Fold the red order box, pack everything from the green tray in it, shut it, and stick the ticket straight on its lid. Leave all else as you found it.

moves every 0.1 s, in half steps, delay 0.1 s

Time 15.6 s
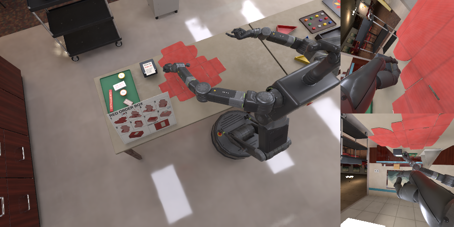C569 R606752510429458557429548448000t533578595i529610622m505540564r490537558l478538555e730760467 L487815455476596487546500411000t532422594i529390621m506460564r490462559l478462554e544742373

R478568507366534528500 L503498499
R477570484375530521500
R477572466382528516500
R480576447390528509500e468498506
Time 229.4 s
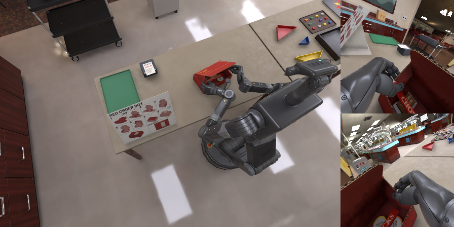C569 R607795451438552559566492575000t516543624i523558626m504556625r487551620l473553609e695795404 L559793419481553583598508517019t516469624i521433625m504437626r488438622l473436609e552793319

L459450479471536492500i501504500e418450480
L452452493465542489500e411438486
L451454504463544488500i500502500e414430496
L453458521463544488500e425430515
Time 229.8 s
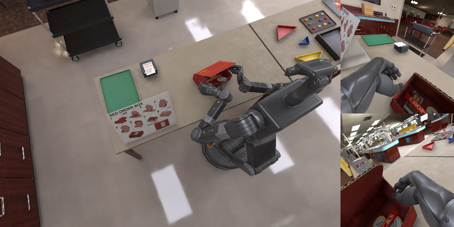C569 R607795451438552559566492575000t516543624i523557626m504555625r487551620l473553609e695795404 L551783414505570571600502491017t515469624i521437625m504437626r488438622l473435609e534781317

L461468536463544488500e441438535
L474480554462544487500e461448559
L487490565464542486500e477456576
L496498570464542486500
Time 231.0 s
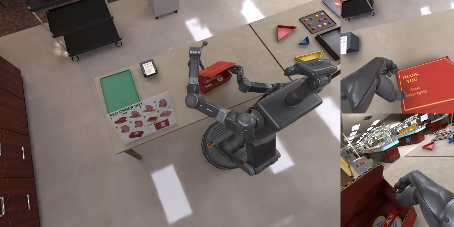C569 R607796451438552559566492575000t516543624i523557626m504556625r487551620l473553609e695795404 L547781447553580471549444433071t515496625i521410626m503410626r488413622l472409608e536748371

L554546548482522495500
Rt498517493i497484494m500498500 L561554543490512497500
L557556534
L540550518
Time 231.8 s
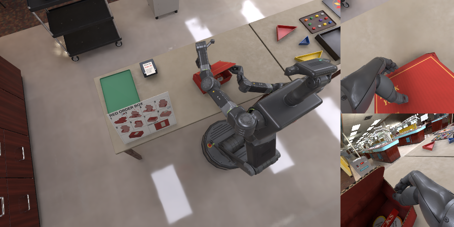C569 R607796451438552559565492575000t515542624i519556625m504554624r487551620l473553609e695795404 L563798459550573454537434435080t514501624i521406626m503406626r488406622l473405607e556745386

Lt501499500
Rt500515494i500487495m500499499
Rt500507498i500495498 Lt502499500
Rt500499500i500501500m500501500
Rt500499500r500501500l500501500
Rt500498500i500502500m500502500r500503500l500503500
Rt500498500i500502500m500503500r500504500l500504500 Lt501498500
Rt500495500i500504500m500505501r500506500l500506500 Lt501498500
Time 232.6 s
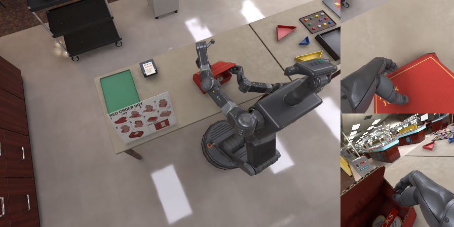C569 R607796451438553559565492575003t515539625i519559626m504556624r487553620l473556609e695795404 L563799459550573454537434435080t515501624i521406626m503406626r488406622l473405607e556745386

Rt500492500i501507500m500506501r500509501l499509500
Ri501504500l500507500
Ri501501500l500505500
hold
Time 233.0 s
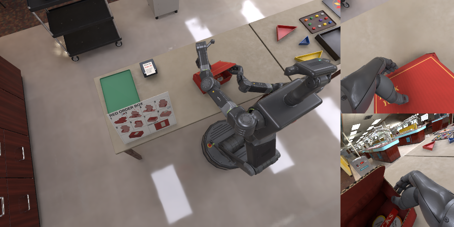C569 R607796451438552559565492576016t515531625i520563626m504562625r487562621l473564609e695795404 L563799459550573454537434435079t516501624i521406626m503406626r488406622l473405607e556745386

Rr500501500
R502496496t500501500i501498500m500499500r500499500l500499500
R515484480l500499500 L497504496
R526468457r500499500 L496508495
R513466439502490492500 L494512495t499498501
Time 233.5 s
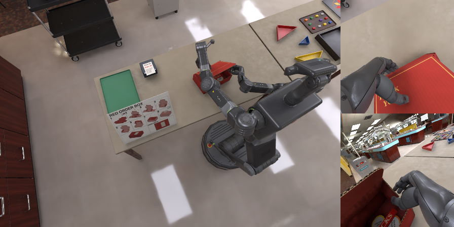C569 R610793447438553559565492576014t515532625i521561626m504561625r487561621l473564609e697796403 L563799459550573454537434435081t517502624i521406626m503406626r488406622l473405607e556745386

R486474432503478481500e493500501 L492514494t497496501
R464480434505466473500e483496516 L496510491
R456484441506460467500e479492523 L499504488t496495501e480514485
R456486446505458464500e476492524 L503502486e476516481
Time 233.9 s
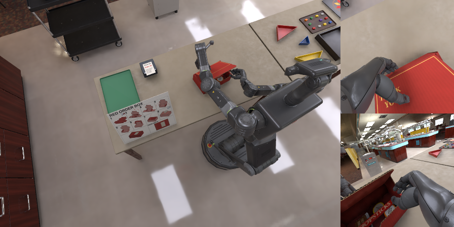C569 R605789433437563546544479587014t515532625i521561626m504561625r487561621l473564609e694795405 L562801457550573454537434435080t517501625i521406626m503406626r488406622l473405607e554746385

R458486447504456466500e473490527 L506500485t496496501
R459480445504456466500e466488527 L506500488t497497500
R460474446505456464500e454486528
R461466449505456464500e444484530
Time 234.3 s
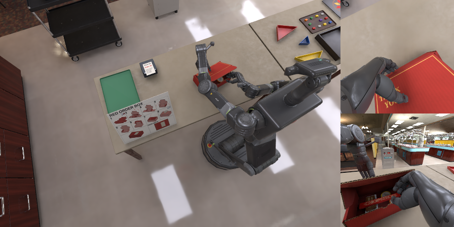C569 R596786421443577530508469595014t515532625i521561626m504561625r487561621l473564609e686793410 L563801456550574455537434435078t514500625i521406626m503406626r488406622l473405607e552748383

R464460452504456466500e436480532
R465456455504456466500e428474530
R465454455505456464500e421468527 Lt499497500
R461454462505462469500e417466521
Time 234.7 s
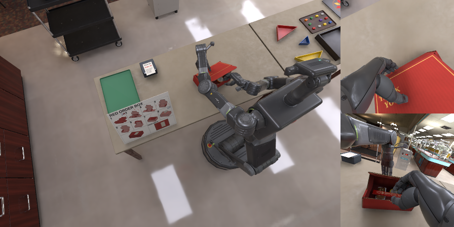C569 R589778411458589516469469590014t515532625i521561626m504561625r487561621l473564609e671788417 L563801456550573454537434435079t514500625i521406626m503406626r488406622l473405607e552748383

R460454473504468475500e421464518
R472468485501480485500e447474511
Re480488503 Lt499498500
hold
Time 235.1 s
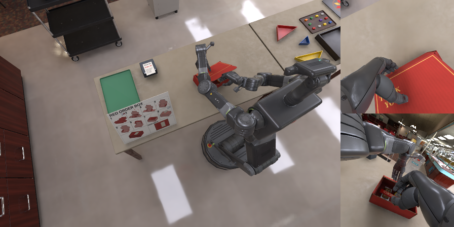C569 R583772407467594512452473583014t515532625i521561626m504561625r487561621l473564609e659782419 L563801456550573454537434435079t515500624i521406626m503406626r488406622l473405607e552748383

R503498499500500500500
Lt500498500
hold
R498498504
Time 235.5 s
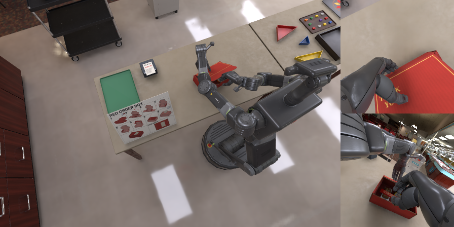C569 R583772407467594512452473583014t515532625i521561626m504561625r487561621l473564609e659782419 L563801456550573454537434435079t515500624i521406626m503406626r488406622l473405607e552748383

R496498512500496500500 Lt500498500
R495500513
R496506512
R498520504
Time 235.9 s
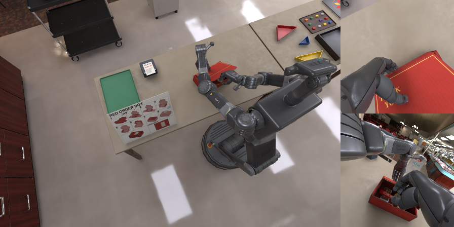C569 R582772410467594511450473582012t515532625i521561626m504558624r487561621l473564609e661782420 L563801455550573454537434435079t515500624i521406626m503406626r488406622l473405607e552748383

R501540498m500504502
R505554494m500506502r500501500
R510562489m500507503 Lt500501500
R505556496504502500500m499509503r500503501 Lt500502500m500502500
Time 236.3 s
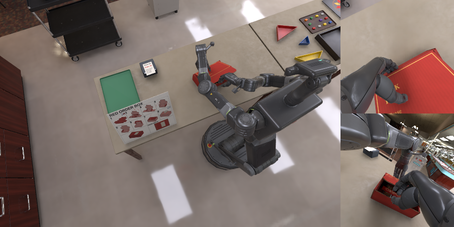C569 R583781408467594512450472582011t515532625i521561626m505556623r488558620l473564609e667786418 L563801456550574455538435434079t515498624i521405626m504404625r488404622l473405607e552748383

R496542507512502499500m499510504e521504502 Li500501500r499502500
R490534515516504499500m499511504r499507503 Lt500502500m501504500
R488534519521506499500i500502500m499513504r499508503 Li500503500r499504500
R491542518523506498500i500504501m499515505r499510503 Lm500508501r499507500
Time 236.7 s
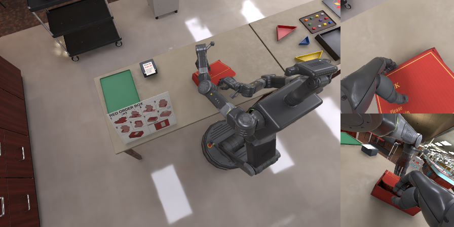C569 R582788409467592523452463580009t515532625i521557624m504554622r488556620l473564609e670787417 L562800456549575456538436433085t515501624i521401625m504399624r488400621l473405607e551748383

R492550516523504498500m499517506r499511504 Li500507501m500510501
R490554520521504499500i500505502m499516506r499511503 Lm500511501r499509501
R487550520522506500500i500501500m499513504e504500500 Li500506501m500510501r500508501
R484538526521506499500i500499500 L506500492
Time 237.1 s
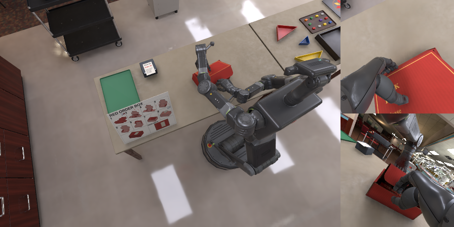C569 R580799413470587539455451575016t515532625i521563626m504564626r487567623l473564609e671788416 L562801456550574455538435434082t515503624i521406625m504405625r487405621l473405607e551748382

R481528528518504500500m500509503r500500501 Lt500497501m500508501r500505501
R480522530513504502500r500495499 Li499502500
R482516531508502502500m500505502r501494498 Lt500496501r500502501
R488510523504502500500m500502501 Li499500500m500505500
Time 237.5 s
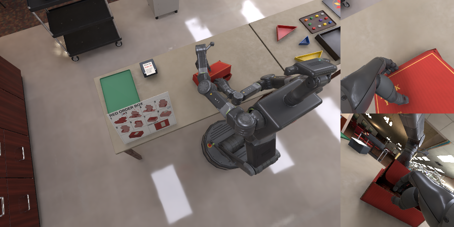C569 R576804420470582548458443571018t515532625i521561626m503569628r487564622l473564609e670787416 L563801456550574455537435434080t515503624i521409626m504407626r487408622l473405607e551748382

R495504511m501500500 Lt500495500i500499500r500501500
Rm500499499r500499500
Rm500498499 Li500498500m500504499r501500500
Rm500498499
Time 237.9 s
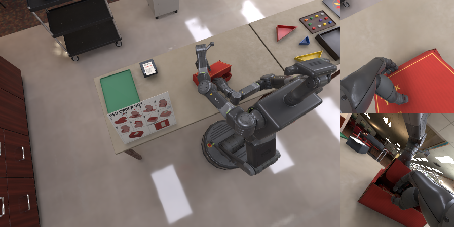C569 R575804421471582549458443571016t515532625i521561626m504566627r488562622l473564609e670787417 L563801456550574455537434434078t515501624i521408626m504407626r487407622l473405607e551748382

Rm500498499 Lr500499500
Rm500499499 Lm500503500
Rm500499500
hold
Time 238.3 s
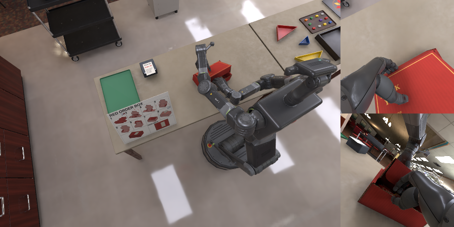C569 R575804421471582549458443571014t515532625i521561626m504562625r488562622l473564609e670787417 L563801456550574455537434434079t515500624i520406626m504407625r487406622l473405607e551748382

L504500497r500499500
Rm500501500 L504510497
L504520497
R502498496 L504528497m499502500
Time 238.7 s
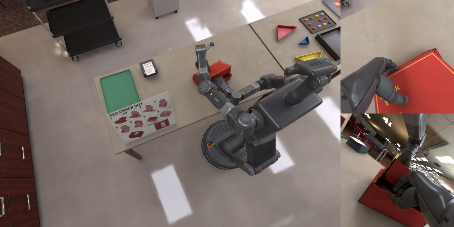C569 R575804421471582549458443571013t515532625i521561626m504559624r488562622l473564609e670787417 L563802456550574455537434434081t515503624i520406626m504407625r487405622l473405607e552748383

R505498496m500504501 L504530497
R505498491 L502528496t499493502m499501501
R505496491m500505502 L502526496t499491502
R504496493m500506502 L502524496t499489502m500501501
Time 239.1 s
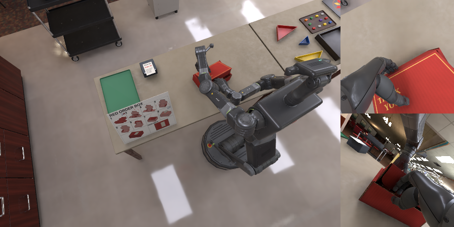C569 R576805419471582549458443571012t515532625i521561626m504558624r488562622l473564609e670788416 L563807456551573454537434435086t515508624i520406626m503407625r487405622l473405607e554749384

R503496495m500507502 L503520495t499491502r500502500l500501501
Rm500507502 Lt500487502i500502500m501502500r500506500l500505502
Li500503500
Rm500508503 L502510496r500501500
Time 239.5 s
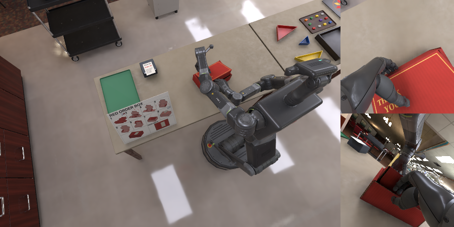C569 R576805419471582549458443571013t515532625i521561626m504559624r488562622l473564609e670788416 L563808456551573454537434435087t516509623i520408626m504407625r488408622l473409609e555749384

Rm500509503 Lr500501500
Lm500502500
R501494498m500509503
R506488488m499509503
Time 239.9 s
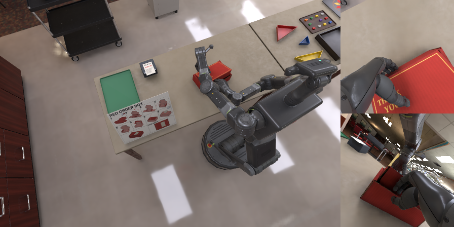C569 R577805418471582549458443571013t515532625i521561626m504560625r488562622l473564609e670788415 L563808456551573454537434435087t516509623i520408625m504407625r488407622l473410609e555749384

R515480476m499509502e500500500 L502512496
R516468474e495498502 L503518495
R522460484498496499500t500498500i500502500m500502500r500502500l500502500e504496509 L502522496i500502500m500503500l500501500
R547466513495484493500t500497500i500503500m500497499r500503500l500503500e550482539 L502524496t499489501
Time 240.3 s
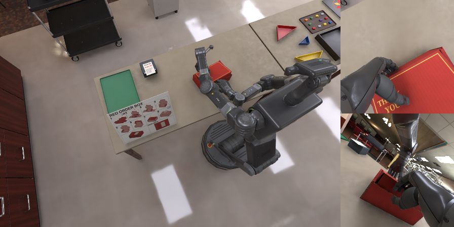C569 R580799414471583548457444570018t515532625i521561626m503569627r488562622l473564609e670788416 L563810456550574455537434434082t516506624i521409625m504408625r488408621l473410609e555750384

R577474542489472486500m500496498e601460570 L502524496
R595476560488464480500e637436584 L502520496t499491501i501500500m500501500
R602476564486460479500e655410580 L503518495t499494501i500499500
R602474564484458478500e662384565 L503514495i500498500
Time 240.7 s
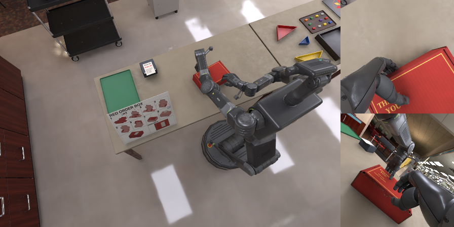C569 R598794425472590534434456561020t515529625i521564626m504565625r488565622l473567609e696775432 L563814456550574455537434434082t515505624i521409625m505408625r488408622l474414610e556751384

R604472565484458478500e666362545 Lt500495501
R602474564484460478500e655352517 L502506496
R599476562484460478500 Lt500495501i500499500m499500501
R588476556485464481500
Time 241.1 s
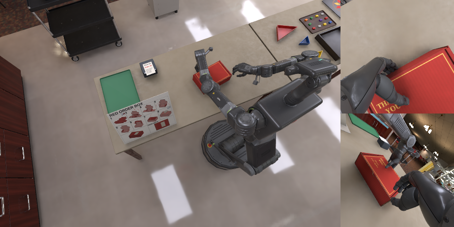C569 R620790438480597516412475541020t515529625i521564626m503565625r488565622l473567609e729745437 L563814456550574454537434435083t515506624i521408625m504408625r488408622l474414610e557750384

R579478552489470483500 L501504494t501495501
R572480548488472485500 Lm500501500
R570482547488472485500 Lt501493501i500501500m500502500
R557484538490476488500 Lt500492501
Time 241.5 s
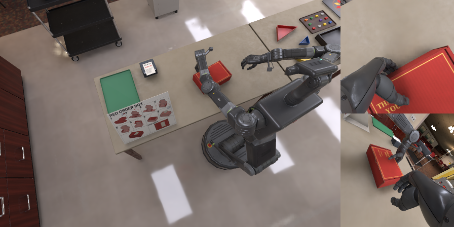C569 R637786449489599504403489523020t515529625i521564626m503565625r488565622l473567609e742730430 L563814456550574455537434434084t516506624i521407625m504407625r488408622l474414610e557751384

R530490516
Lt500493501
Lt501494501m500501500
Lt501495501i500499500
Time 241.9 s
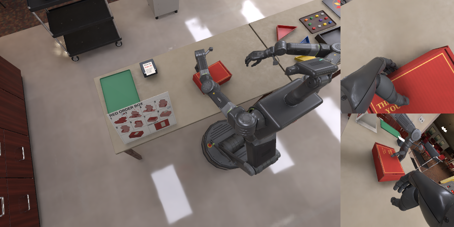C569 R641785451491600502402491518020t515529625i521564626m503565625r488565622l473567609e744728429 L563814456550574455537434434083t516506624i521408625m504407625r488408622l474414610e557751384

R499498497500498500500 Lt500495501
R499498502500500500500 L502502496t500496501l499497499
R505496530506518505500 L501490498t500498500l500499500
R512496560513536509500 L497474501t500501500m500499500r500499500
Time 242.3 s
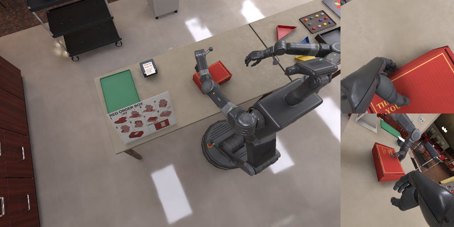C569 R641785454490599503403490522020t515529625i521564626m503565625r488565622l473567609e744728429 L563814456550574454537434435083t515505624i521407625m504407625r488408622l473414610e557751384

R518494579519546512500 L490444502i500499500m500499500r500499500
R516494582520550515500 L485418499t500504500i500496500m500495500r500495500l500495498
R515494584520552515500 L480402483504502502500t500499500i500496500r500495500l499491497
R513494583519550512500 L475398465505506503500t499494501i500502500m500503500r500503500l499499499
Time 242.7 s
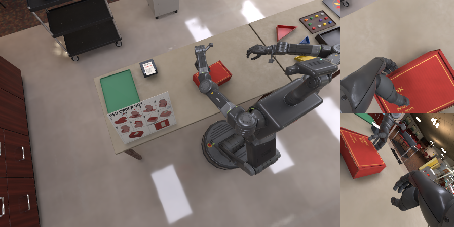C569 R645784472485597521418476552020t515529625i521564626m503565625r488565622l473567609e746728427 L561799456549575455538435434089t516508624i521404625m504403625r487404622l474411609e550748382

R512494581519546512500 L474422446513516505500t499488501i500510500m500511500r500511500l499506500
R512494573519544512500 L478452434521526507500t499486500i500512500m500512500r500512500l499511501e424528425
R512494573519544512500 L479474419528532507500t500488500i500511500m500512500r500512500l500513500e421536408
R512494578519548512500 L480484409531536509500t500489500i500511500m500512500r500512500l500512500
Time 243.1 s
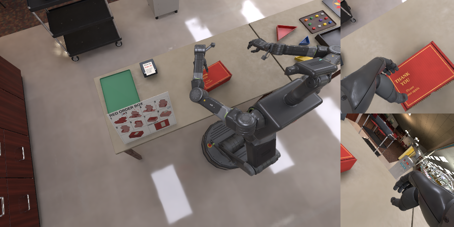C569 R648783490486592537441462572020t515529625i521564626m503565625r488565622l473567609e742733429 L555787443538584460529448419063t515493624i521415625m504415625r488416622l473420609e534753366

R513494583520550513500e461532527 L479490401535540511500t500489500i500512500m500512500r500512500l500512500
R513494588520552515500 L478492399535542511500t500489500i500512500m500512500r500512500l500505500
R512494590520552515500 L476494398535540511500t500490500i500512500m500512500r500511500l500505500
R512496587520552513500 L476494398535540511500t500490500i500506500m500505500r500505500l500503500
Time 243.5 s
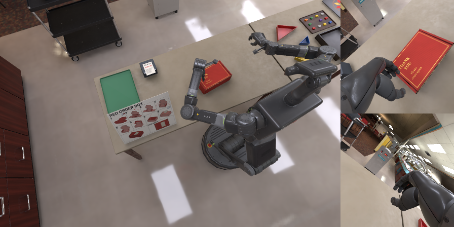C569 R651782509494585552475448582020t515529625i521564626m503565625r488565622l473567609e733741435 L550786423520595475507473404036t515481624i521430626m504430625r488431622l473430609e521759340

R512496587520552513500 L474496397535540511500t500490500i500506500m500505500r500504500
R511494584519550512500 L474494397536540509500t501497499i500503499m500501499r500502500
R509496565515538510500 L475496400536540509500t500499500i500502500m500501500
R504496531509520505500 L479496406533538510500t500499500i500501500
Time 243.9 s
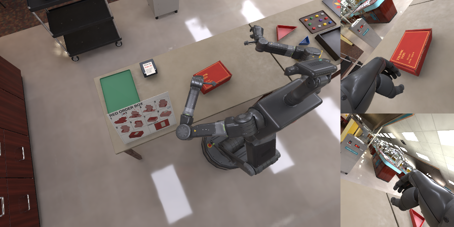C569 R654781527506578563507437577020t515529625i521564626m503565625r488565622l473567609e719750441 L544785402507600498479499402024t515474624i521435625m504434625r488435622l473433609e515755306

L484496426525528508500t500491498i500504499m500502500
L492496462513514505500t500499500i500501500m500501500
L498498490t500498500i500502500
Lt501494499i500503500m500502500
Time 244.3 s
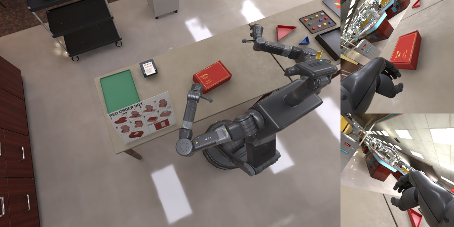C569 R654781528508577564510436576020t515529625i521564626m503565625r488565622l473567609e717750441 L542785393502600509466509406019t515471624i521437625m504435625r488435622l473433609e515746291

Lt500501500i500499500m500500501
Lt500501500
L501498498t499504501
R502496496
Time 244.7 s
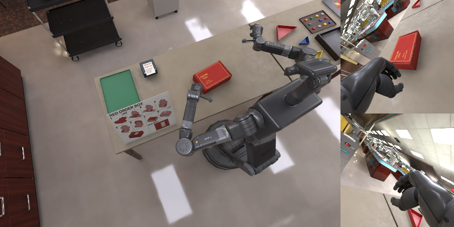C569 R654781528508577564510436576020t515529625i521564626m503565625r488565622l473567609e717750441 L541785393503600509466509406019t515470624i521436625m504435626r488435622l473433609e515746291

hold
Lm500500499
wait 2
B500501502
B501502508
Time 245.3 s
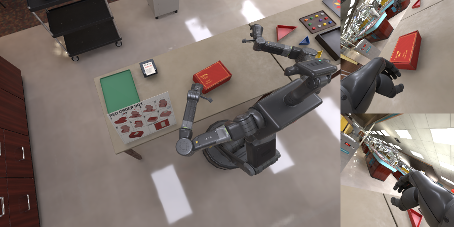C569 R654781528508577563509436576020t515529625i521564626m503565625r488565622l473567609e717750441 L541785393503600509467509406020t515471624i521436625m504435625r488435622l473433609e515746291

B502504518
B503507529
B503510538
B504512546
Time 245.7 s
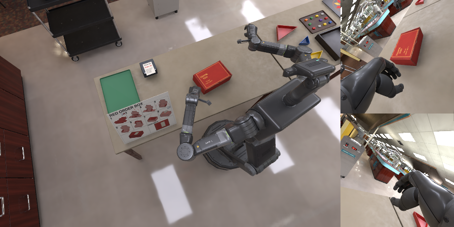C569 R636781528502577564503436577020t515529625i521564626m503565625r488565622l473567609e706750447 L535785384502600509474509404020t515471624i521436625m504435625r488435622l473433609e516746280

B505513554
B505515561
B506517568
B506518573
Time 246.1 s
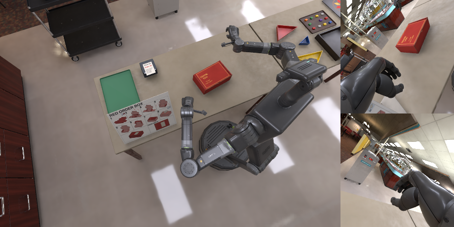C569 R594781523491577563489436576020t515529625i521564626m503565625r488565622l473567609e678750456 L521785362500600509492509401020t515471624i521436625m504435625r488435622l473433609e523746257

B506518575
B506519577
B507520580
B507520578
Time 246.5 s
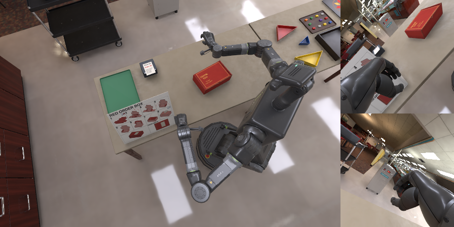C569 R544781505476577559471436571020t515529625i521564626m503565625r488565622l473567609e642750459 L511785332498600509516509402020t515471624i521436625m504435625r488435622l473433609e537746230

B506519577
B506518573
B506518570
B505516564
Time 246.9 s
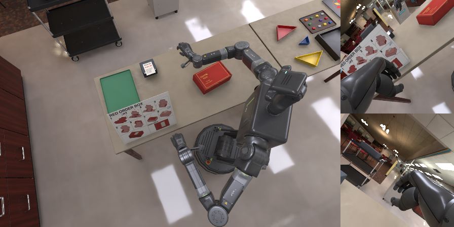C569 R500781476463577552456436563020t515529625i521564626m503565625r488565622l473567609e606750455 L508785301496600508538509408020t515471624i521436625m504435625r488435622l473433609e557746207

B505514557
B505512549
B504510541
B502508531
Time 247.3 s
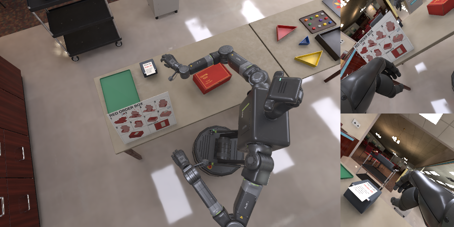C569 R475781452456577546447436555020t515529625i521564626m503565625r488565622l473567609e583750447 L510785279495600508552509415020t515471624i521436625m504435625r488435622l473433609e573746195

B502505522
B501503512
hold
hold
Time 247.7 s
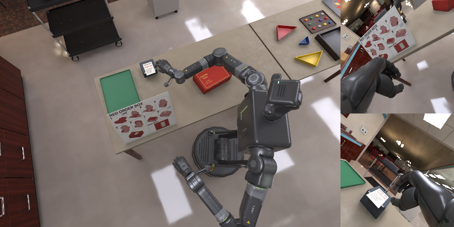C569 R469781444454577544444436553020t515529625i521564626m503565625r488565622l473567609e577750444 L511785273495600507555509417020t515471624i521436625m504435625r488435622l473433609e578746192

hold
hold
hold
R492528498507500508500
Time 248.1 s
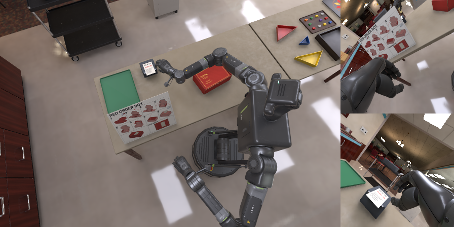C569 R469781445454577544444436553020t515529625i521564626m503565625r488565622l473567609e577750444 L511785274495600507555509417020t515471624i521436625m504435625r488435622l473433609e577746192

R484562496516500517500
R477590493524500524500
R472600493527500527500e464566434
R466594500523500525500e455558425
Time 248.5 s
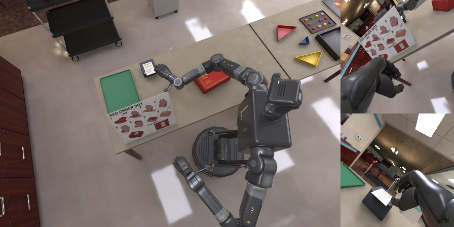C569 R464798444443561555456421543020t515529625i521564626m503565625r488565622l473567609e573762434 L511785274495600507555509417020t515471624i521436625m504435625r488435622l473433609e577746192

R461578511519500521500e450546418
R461548523511500513500
R464516531
R470500532
